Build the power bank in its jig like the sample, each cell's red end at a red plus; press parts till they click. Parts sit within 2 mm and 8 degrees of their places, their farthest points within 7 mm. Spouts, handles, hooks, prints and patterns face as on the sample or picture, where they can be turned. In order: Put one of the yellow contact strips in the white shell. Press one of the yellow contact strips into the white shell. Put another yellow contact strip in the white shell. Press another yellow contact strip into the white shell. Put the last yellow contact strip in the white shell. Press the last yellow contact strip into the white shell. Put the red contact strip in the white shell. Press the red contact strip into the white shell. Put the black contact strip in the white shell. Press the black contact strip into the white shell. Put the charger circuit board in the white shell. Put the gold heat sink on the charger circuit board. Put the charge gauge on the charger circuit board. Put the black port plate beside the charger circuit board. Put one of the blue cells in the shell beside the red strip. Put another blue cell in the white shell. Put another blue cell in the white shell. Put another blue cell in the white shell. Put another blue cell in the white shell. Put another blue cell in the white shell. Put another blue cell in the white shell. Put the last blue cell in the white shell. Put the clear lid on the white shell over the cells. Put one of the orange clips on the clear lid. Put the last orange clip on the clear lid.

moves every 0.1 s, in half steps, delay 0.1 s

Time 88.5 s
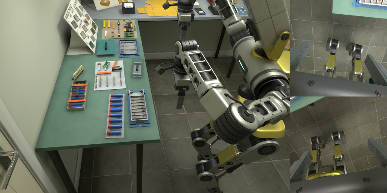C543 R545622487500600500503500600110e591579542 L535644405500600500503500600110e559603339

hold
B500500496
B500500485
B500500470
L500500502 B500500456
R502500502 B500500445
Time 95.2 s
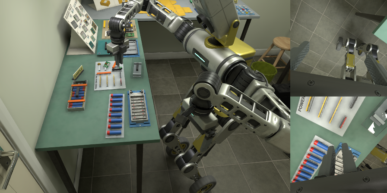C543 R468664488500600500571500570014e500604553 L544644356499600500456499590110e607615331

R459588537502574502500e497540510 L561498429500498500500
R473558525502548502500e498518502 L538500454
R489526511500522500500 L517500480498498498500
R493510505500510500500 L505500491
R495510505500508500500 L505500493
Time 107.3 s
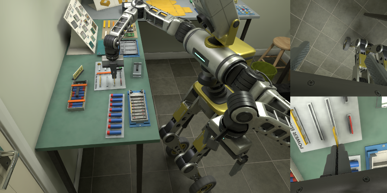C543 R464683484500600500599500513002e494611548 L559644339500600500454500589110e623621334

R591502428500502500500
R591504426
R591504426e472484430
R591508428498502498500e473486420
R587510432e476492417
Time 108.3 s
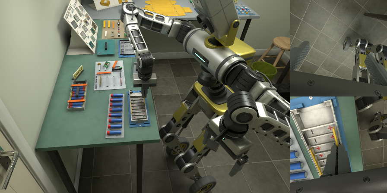C543 R503687452500600500599500511002e483606516 L559644339500600500454500589110e623621334

hold
R498510500
R498518500
R498518500
R500514500
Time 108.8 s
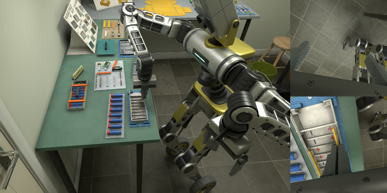C543 R503690452500600500599500511002e482607516 L559644339500600500454500589110e623621334

R502512502
R502510502
R502508502
R502508502
hold
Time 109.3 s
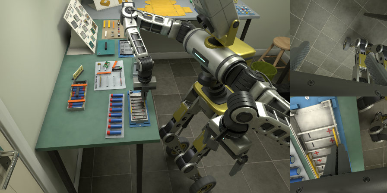C543 R503693453500600500599500511002e482609516 L559644339500600500454500589110e623621334

R500504500
hold
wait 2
R500502500500500500512
hold
hold
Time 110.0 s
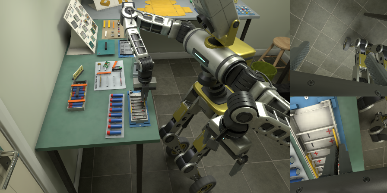C543 R503693453500600500599500511014e482609515 L559644339500600500454500589110e623621334

hold
R502496500
R506490501
R508488501
R508496501
R506504501
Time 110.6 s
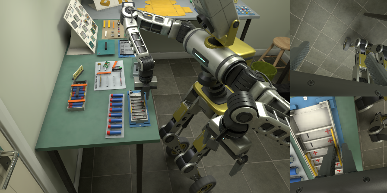C543 R504692453500600500599500511014e482609516 L559644339500600500454500589110e623621334

R504512500
R502516500
R500520500
R500522500
R500524500
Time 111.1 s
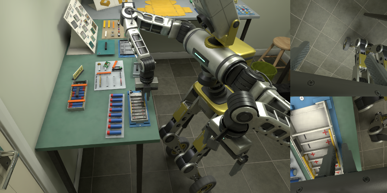C543 R505694453499600500599501511014e482610515 L559644339500600500454500589110e623621334

R502524502
hold
R502524502
hold
hold
R502508502
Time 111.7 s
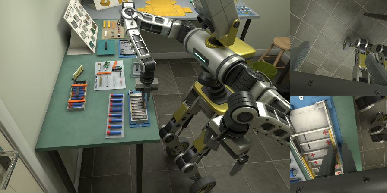C543 R505694453498600500599502511014e481610514 L559644339500600500454500589110e623621334

R500492502
R489470509e505478523
R472452517e511470540
R439468537e516486566
R407492557500498498500e520506585
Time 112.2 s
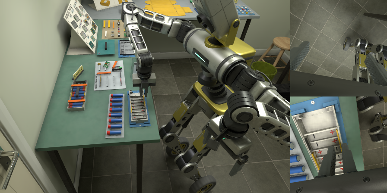C543 R498687457499600500599501511014e484607523 L559644339500600500454500589110e623621334

R393502566
R393502568500498500500
R393504566
R391504566
R393504566502498502500
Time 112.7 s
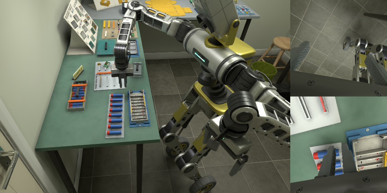C543 R471688474501600500599499512014e489610539 L559644339500600500454500589110e623621334

R393502566e508508517
R394502564500496500500e502504504
R400502561
R424502547
R450502530
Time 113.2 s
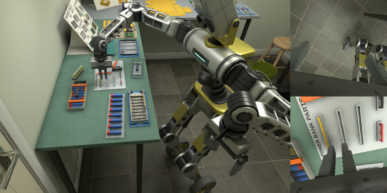C543 R442688493501600499599499514014e490614543 L559644339500600500454500589110e623621334

R474500513
R492500503
R500500500
hold
R500502500
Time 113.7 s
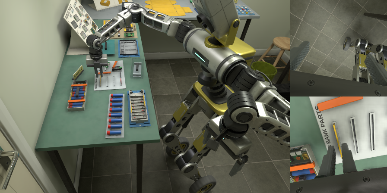C543 R439689495501600500599499514014e490614542 L559644339500600500454500589110e623621334

R500516500
R500532502
R500534502
R500524500
R500512500
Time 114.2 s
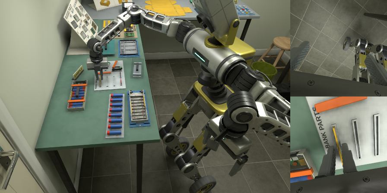C543 R439694495501600500599499514014e489616542 L559644339500600500454500589110e623621334

hold
hold
R500500500500500502486
hold
hold
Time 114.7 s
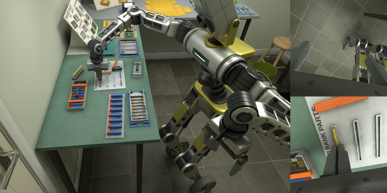C543 R439695495500600500599500514002e489617542 L559644339500600500454500589110e623621334

hold
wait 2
R500490500
R500476500
R504454497
R514442488
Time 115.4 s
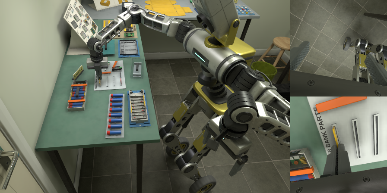C543 R439692495499600500599501514002e489616542 L559644339500600500454500589110e623621334

R541454459e504472498
R571476430500502498500
R589492416
R593498412
R593502412
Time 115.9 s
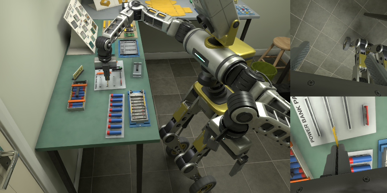C543 R458683477500600500599500513002e489610539 L559644339500600500454500589110e623621334

R591502412500502500500e480482445
R593502412e480480435
R593502412e480484427
R593502412498502498500e484486417
R591502412
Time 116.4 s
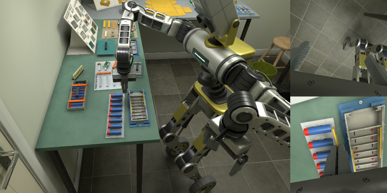C543 R483684452500600500599500512002e484605520 L559644339500600500454500589110e623621334

R591506412
R589512416500502500500
R573514430
R552516450
R527510475
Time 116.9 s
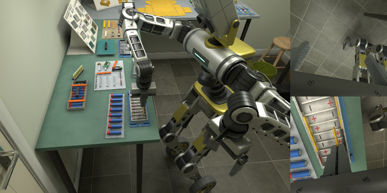C543 R503686433500600501599500511002e483605499 L559644339500600500454500589110e623621334

R507504493
hold
hold
hold
hold
R500508500
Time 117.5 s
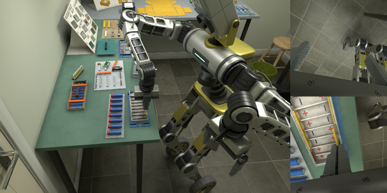C543 R505687431500600500599500511002e483606494 L559644339500600500454500589110e623621334

R500516500
R500518498
R500516498
R502512498
R504510498
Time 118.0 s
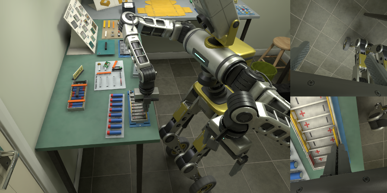C543 R505691431500600500599500511002e483608493 L559644339500600500454500589110e623621334

R502508498
R500506498
R500504500
R500504500
hold
hold
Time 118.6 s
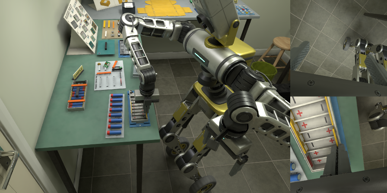C543 R505693431500600500599500511002e482609493 L559644339500600500454500589110e623621334

hold
R500502500500500500512
hold
hold
hold
R502496500
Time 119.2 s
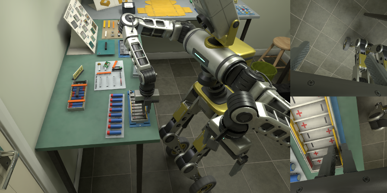C543 R505693431500600500599500511014e482609493 L559644339500600500454500589110e623621334

R506490501
R508488501
R508494501
R508504501e503494492
R504512500
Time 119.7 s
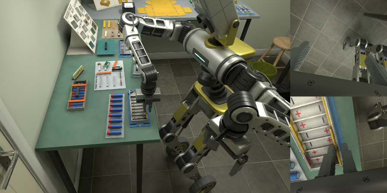C543 R507692431500600500599500511014e483608493 L559644339500600500454500589110e623621334

R500516500
R500520500
R500524500
R500526500
R500524500
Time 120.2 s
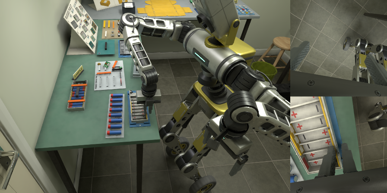C543 R507694431499600500599501511014e483609491 L559644339500600500454500589110e623621334

hold
hold
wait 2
R500508500
R500492502
R495470509
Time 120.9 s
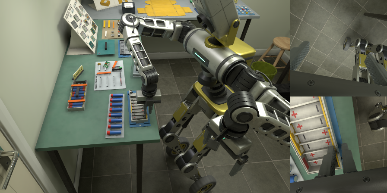C543 R507694431499600500599501511014e483609491 L559644339500600500454500589110e623621334

R485452524
R465468556
R445490588
R437502603500498500500e502500619
R435504603e512502618
